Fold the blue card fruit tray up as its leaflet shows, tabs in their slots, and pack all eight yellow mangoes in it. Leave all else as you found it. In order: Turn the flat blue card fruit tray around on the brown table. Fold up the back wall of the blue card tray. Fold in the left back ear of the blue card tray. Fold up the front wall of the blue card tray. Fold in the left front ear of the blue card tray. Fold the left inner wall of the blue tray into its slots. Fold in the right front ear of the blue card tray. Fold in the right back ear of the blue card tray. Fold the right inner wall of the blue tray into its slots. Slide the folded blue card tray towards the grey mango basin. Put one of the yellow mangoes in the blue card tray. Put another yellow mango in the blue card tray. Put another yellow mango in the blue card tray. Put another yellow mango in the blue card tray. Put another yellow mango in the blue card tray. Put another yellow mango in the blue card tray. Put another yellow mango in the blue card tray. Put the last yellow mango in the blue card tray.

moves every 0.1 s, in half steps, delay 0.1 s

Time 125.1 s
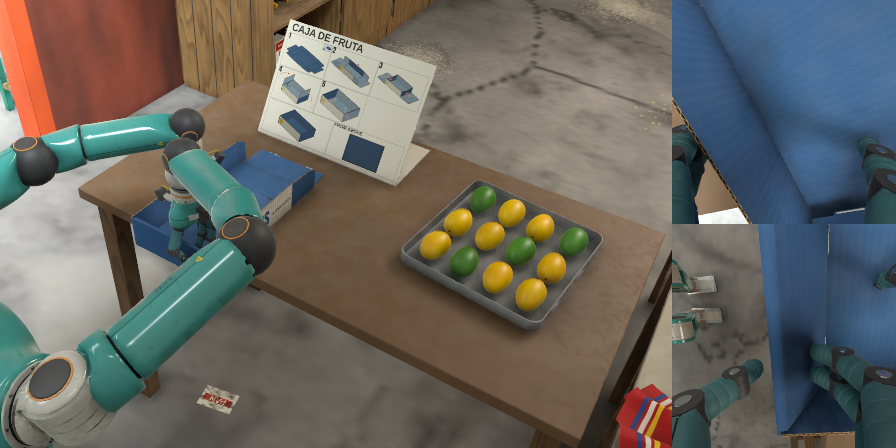C541 R441749513500600500552500586041t500473644i512531648m488530648e476684448 L431752560491598518548520415126t500576645i512426647m488426647e367702523

hold
hold
R501510503486500508500
R502516505475500516500
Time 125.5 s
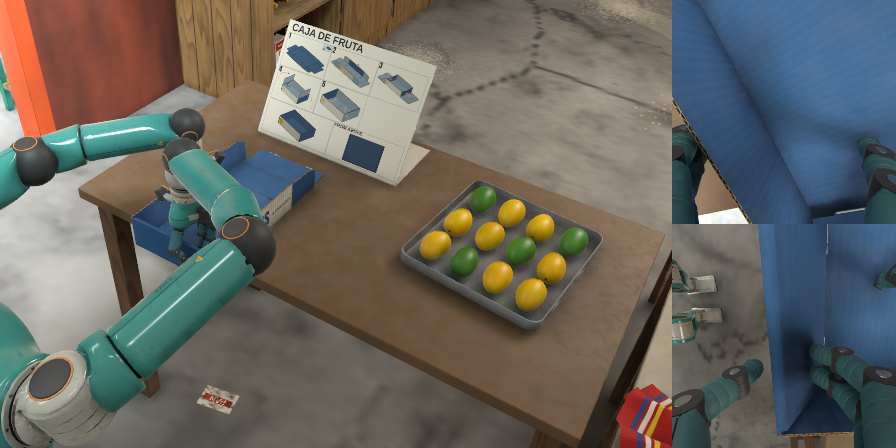C541 R441749513500600499552501586040t500473644i512531648m488530648e476684448 L431752560491598518548520415126t500576645i512426647m488426647e367702523

R504522508469500520500i500497500 Lt500488505
R504522508471498519500i500498500
R502518505481498512500
hold
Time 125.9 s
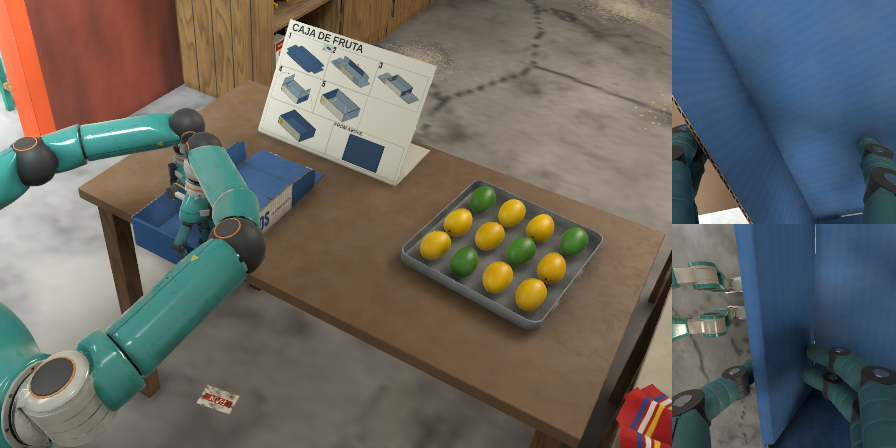C541 R442752514487597479550525583036t500473644i512528647m488523647e472690455 L431752560491598518548521415126t500576646i512426647m488426647e367702523

hold
R501502503 L501502503500500500500t500488504
hold
Rm500496500
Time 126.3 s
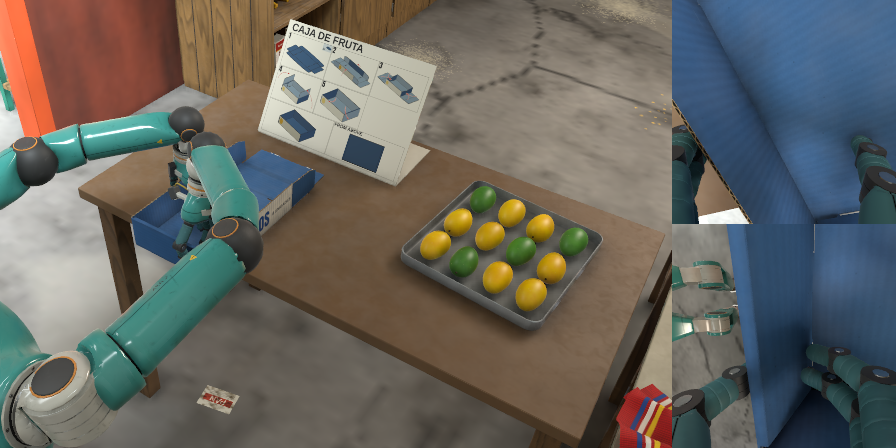C541 R442753515487596477550526583036t500473644i512528647m488522647e471692456 L431752560492598516548517414124t500568649i512426647m488426647e367702523

Rm500493499 Lt500503499
Rm500490498 Lt500505498
Rm500488498 Lt500507497
Rt500498501i500497499m500496499 Lt500507497
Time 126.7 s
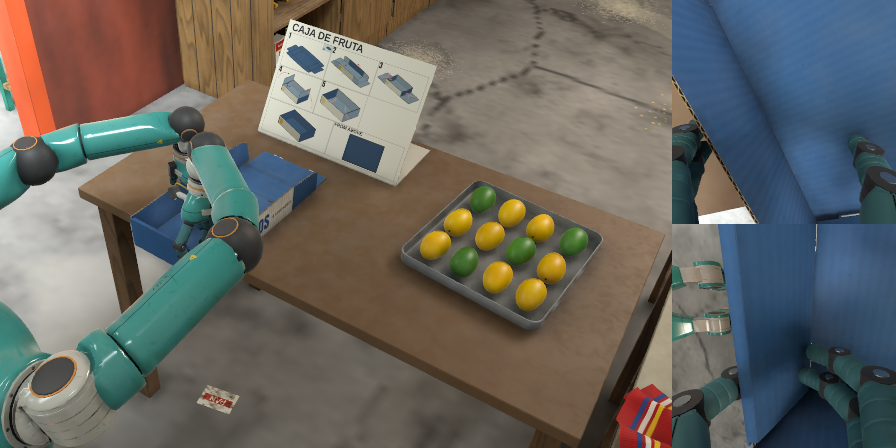C541 R442753515487596477550526583035t500471645i512528647m488520647e470692456 L431752561491598518548520414126t500569648i512426647m488426647e367702523

Ri500493499m500501500 Lt500506497
Lt500505497
Ri500495500m500501500 Lt500504498
Ri500495500 L501502498
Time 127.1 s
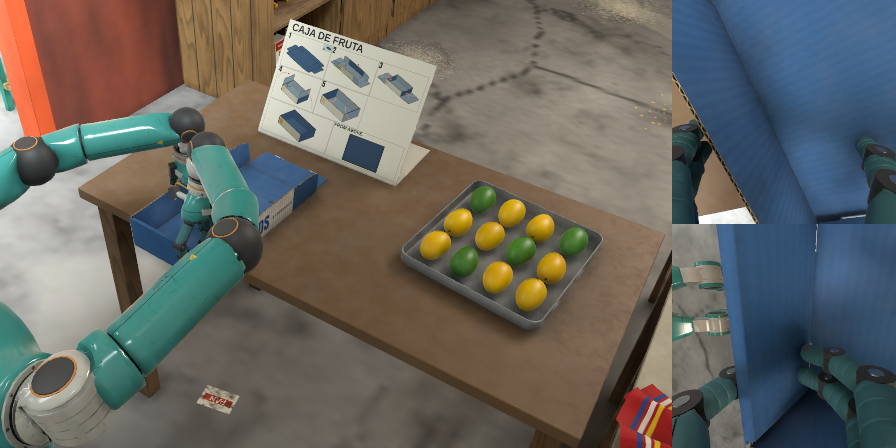C541 R442753515487596477550526583035t500469646i512522647m488520647e471692456 L431752561491598518548520415126t500575645i512426647m488426647e367702523

Ri500495500
Rt500502500i500499500m500498500
Rt500506499i500496499m500495499
Rt500507498
Rt500508498i500495498m500494498 Lt500499501
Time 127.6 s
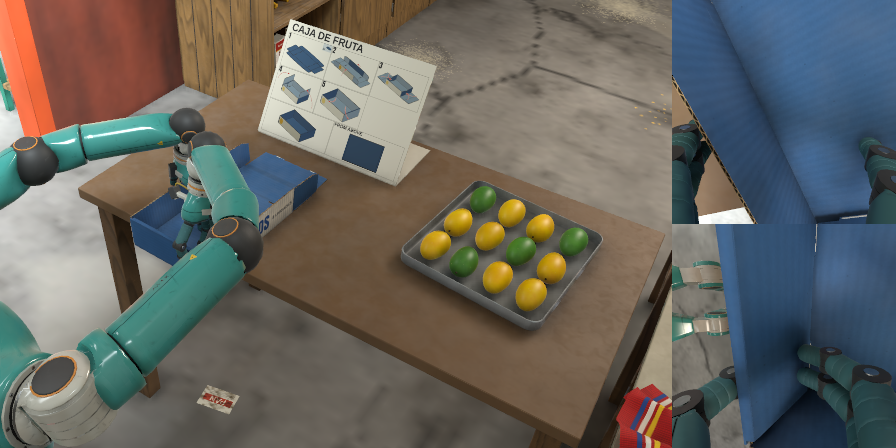C541 R442753515487596477550526583033t500470646i512520647m488519647e471692456 L431752560491598518548520415126t500577644i512426647m488426647e367702523

Rt500508498i500494498m500493498
Rt500508498
Rt500509498i500495499m500493498 Lt500499501
Rt500510498i500495499
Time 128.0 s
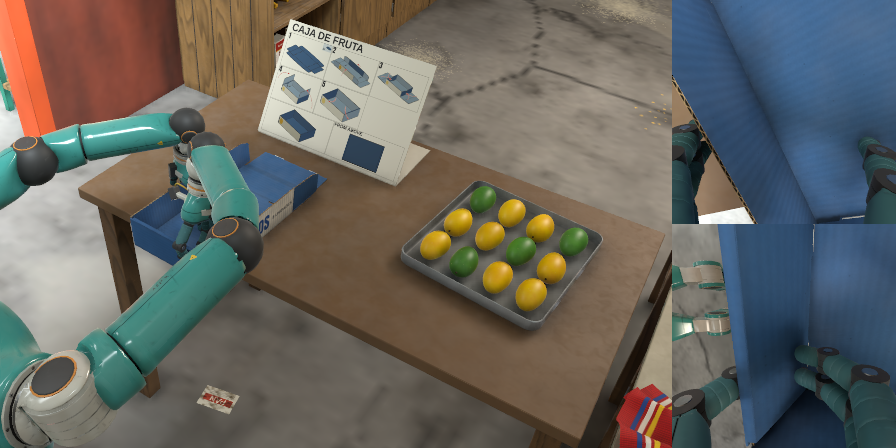C541 R442753515487596477550526583028t500472645i512517646m488516646e471692456 L431752560491598518548520415126t500576645i512426647m488426647e367702523

R500500500t500510498i500495499m500493498 Lt500499500
Rt500511497i500494498m500492497 Lt500499500
Rt500512497i500493498m500492497
Rt500512497i500493498m500491497
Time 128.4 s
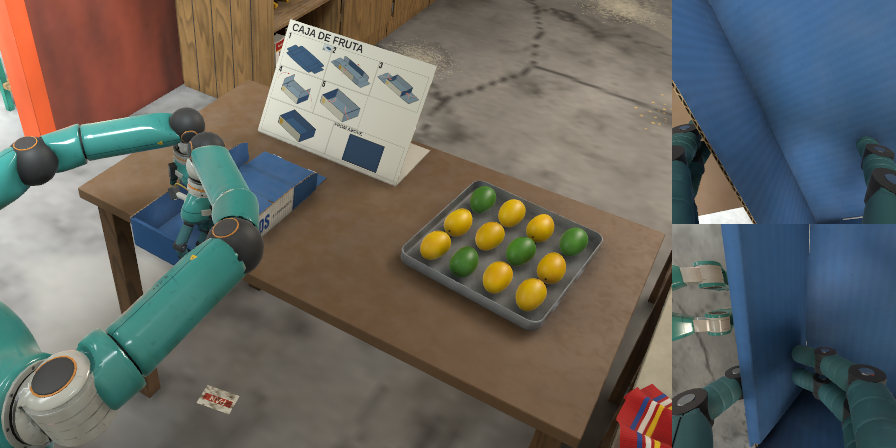C541 R442753514487596477550526583022t500475645i512515646m488514646e471692456 L431752560491598518548520415126t500575645i512426647m488426647e367702523

Rt500513496i500492498m500491497
Rt500514496m500490497
Rt500515495i500490497m500489496
R500500500503500499500t500516495i500490496m500488496
R498500499508500496500
R499500497511500493500t500518494i500489496m500487495
R499500497511500493500t500519494i500488496m500486495
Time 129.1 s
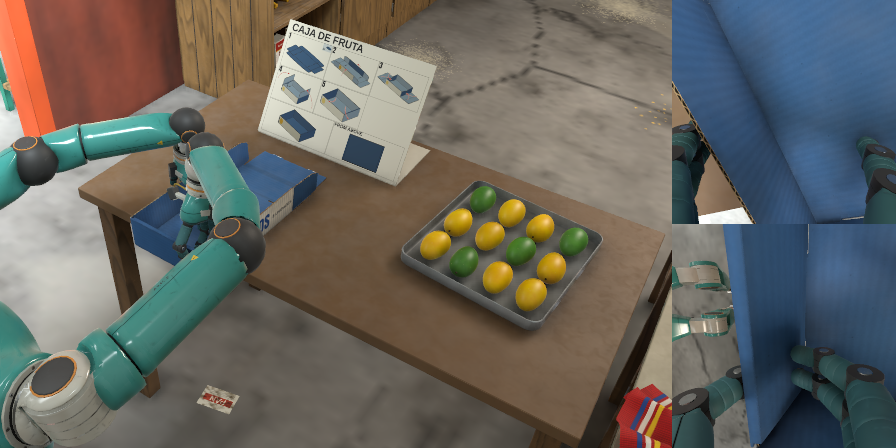C541 R442752514488597480550523584021t500476645i512514646m488513646e472691455 L431752560491598518548520415126t500575645i512426647m488426647e367702523

R498500499511500493500t500519493i500487495m500485494
R500500500511500493500
R500502500511500493500t500520492i500486494m500484493
R501502498511500493500
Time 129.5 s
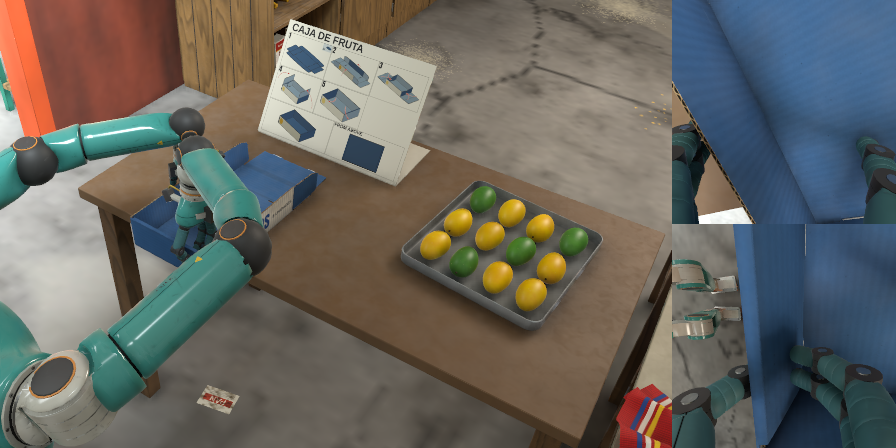C541 R442752514493599489551513585018t500477645i512513646m488512646e474688452 L431752560491598518548520415126t500575645i512426647m488426647e367702523

R501502498511500493500t500521492i500485494m500484493
R500502500511502493500
R501502498511502493500t500521491i500484493m500482492
R501502498511500493500
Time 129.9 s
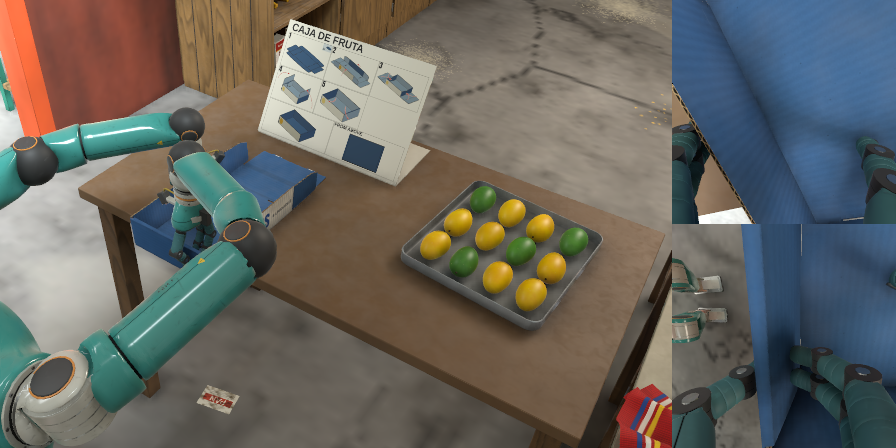C541 R441752514498600498551503586016t500479644i512512646m488512646e477687449 L431752560491598518548520415126t500575646i512426647m488426647e367702523

R500502500507500494500t500522491i500483492m500481491
hold
R500502500500500500500t500522490i500482491m500479490
hold
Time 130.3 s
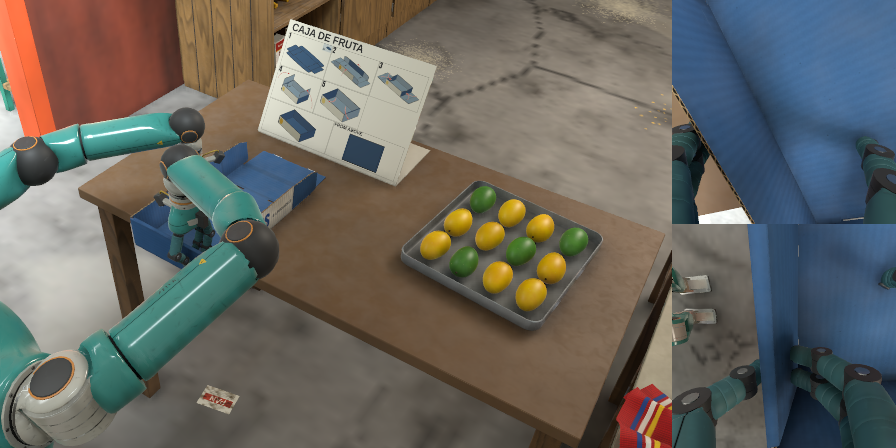C541 R441752514502600503551497586015t500480643i512512646m488512646e477685448 L431752560491598518548520415126t500575646i512426647m488426647e367702523

Rt500524489i500480490m500478489
hold
hold
Rt500525488i500479489m500476488
